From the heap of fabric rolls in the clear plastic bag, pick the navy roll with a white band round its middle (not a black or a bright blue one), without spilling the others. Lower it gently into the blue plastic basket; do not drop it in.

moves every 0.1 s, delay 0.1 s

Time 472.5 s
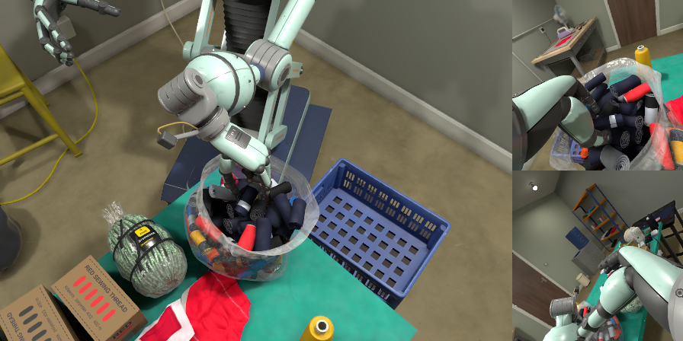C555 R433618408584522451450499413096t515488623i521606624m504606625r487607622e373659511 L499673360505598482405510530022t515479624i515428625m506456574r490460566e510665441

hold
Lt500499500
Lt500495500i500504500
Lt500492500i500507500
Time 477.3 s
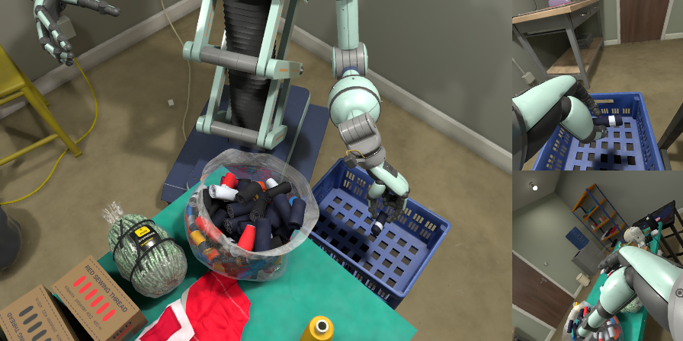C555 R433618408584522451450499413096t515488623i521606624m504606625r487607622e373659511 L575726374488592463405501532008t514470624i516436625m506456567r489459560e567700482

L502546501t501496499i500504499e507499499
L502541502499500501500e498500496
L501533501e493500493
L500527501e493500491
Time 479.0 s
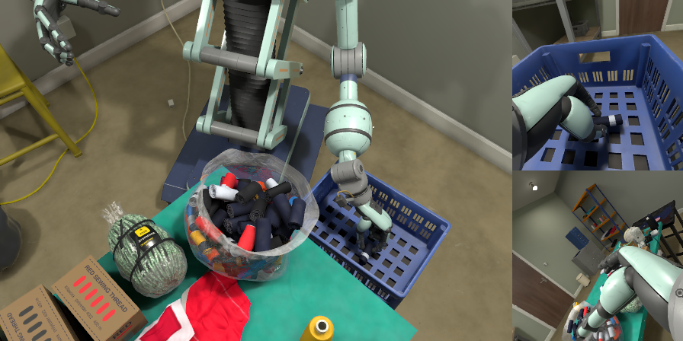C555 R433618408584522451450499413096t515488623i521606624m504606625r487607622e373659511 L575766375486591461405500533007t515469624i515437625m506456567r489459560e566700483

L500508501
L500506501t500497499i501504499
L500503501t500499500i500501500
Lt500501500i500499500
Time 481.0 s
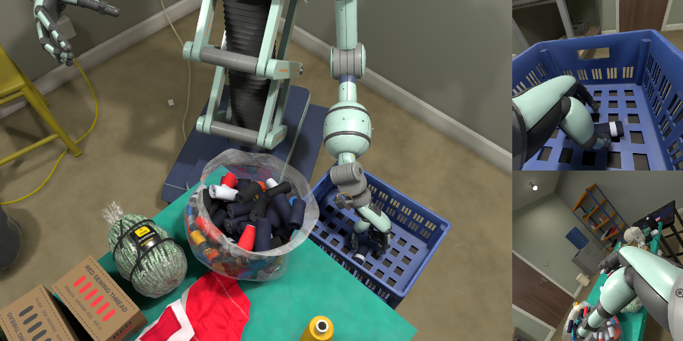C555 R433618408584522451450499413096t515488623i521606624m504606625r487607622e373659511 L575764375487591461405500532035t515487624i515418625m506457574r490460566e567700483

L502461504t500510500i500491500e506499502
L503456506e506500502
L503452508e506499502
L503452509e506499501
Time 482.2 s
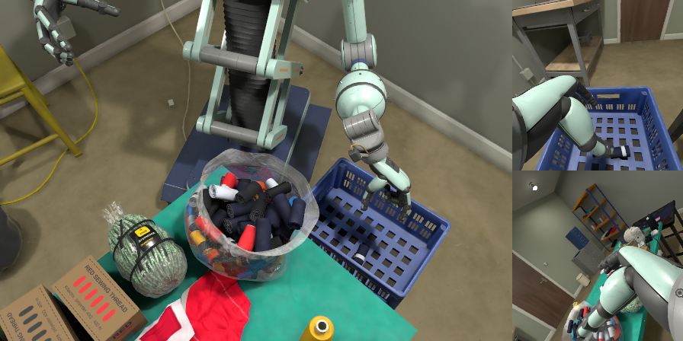C555 R433618408584522451450499413096t515488623i521606624m504606625r487607622e373659511 L578728380486591461405500532049t515497624i515410625m506457574r490460566e575699490

hold
hold
hold
hold
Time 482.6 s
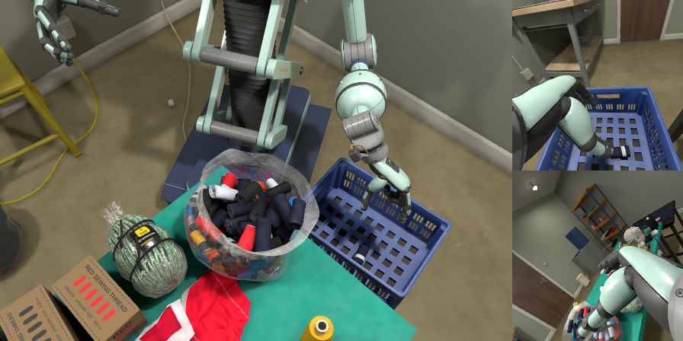C555 R433618408584522451450499413096t515488623i521606624m504606625r487607622e373659511 L578728380486591461405500532049t515497624i515410625m506457574r490460566e575699490

done
